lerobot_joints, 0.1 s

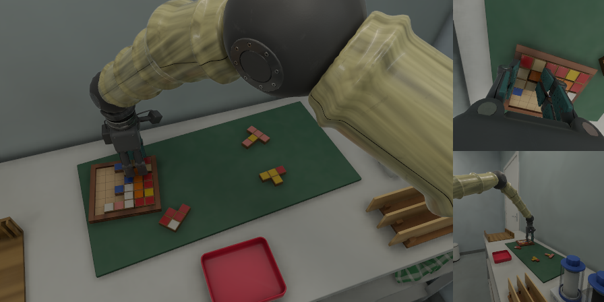R joints 114 -14 -3 66 11 -47 123, 928 -68 50, 1 0 -100, -87 49 -1, 43. Torso joints 661. Camera 387 120 735, 47 -43 -77, -66 -75 1
{"j1.pos": 113.6, "j2.pos": -13.9, "j3.pos": -3.2, "j4.pos": 66.0, "j5.pos": 11.2, "j6.pos": -47.2, "j7.pos": 123.4, "grip.pos": 38, "t1.pos": 661.0}

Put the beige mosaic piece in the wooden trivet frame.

{"j1.pos": 113.5, "j2.pos": -14.2, "j3.pos": -3.5, "j4.pos": 65.7, "j5.pos": 11.0, "j6.pos": -47.7, "j7.pos": 123.7, "grip.pos": 48, "t1.pos": 661.1}
